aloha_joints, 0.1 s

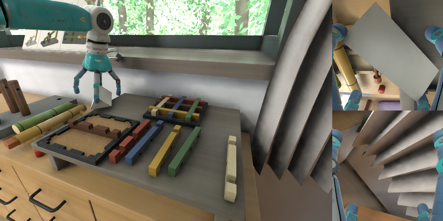R joints 8 -3 4 138 10 -88 81, 456 -246 180, 78 18 -59, 20 -98 -4, 126, tips 0 -73 123, 72 0 123, 0 72 123, -72 0 123. L joints 70 49 -58 60 -110 93 -34, 591 392 139, -3 17 -98, 54 -82 -16, 113, tips 0 63 123, 66 0 122, 0 -63 123, -66 0 122. Torso joints 316. Base. Camera 166 26 316, 86 26 -44, 29 -96 0
[1.219, 0.861, -1.005, 1.056, -1.922, 1.629, -0.595, 0.90, 0.000, 0.063, 0.123, 0.066, 0.000, 0.122, 0.000, -0.063, 0.123, -0.066, 0.000, 0.122, 0.140, -0.045, 0.070, 2.415, 0.173, -1.544, 1.422, 1.00, 0.000, -0.073, 0.123, 0.072, 0.000, 0.123, 0.000, 0.072, 0.123, -0.072, 0.000, 0.123, 0.316, 0.000, 0.000, 0.000]

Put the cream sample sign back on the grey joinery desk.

[1.194, 0.885, -0.973, 1.099, -1.880, 1.611, -0.623, 0.90, 0.000, 0.063, 0.123, 0.045, 0.000, 0.125, 0.000, -0.063, 0.123, -0.044, 0.000, 0.125, 0.140, -0.045, 0.070, 2.416, 0.173, -1.544, 1.422, 1.00, 0.000, -0.073, 0.123, 0.072, 0.000, 0.123, 0.000, 0.072, 0.123, -0.072, 0.000, 0.123, 0.316, 0.000, 0.000, 0.000]
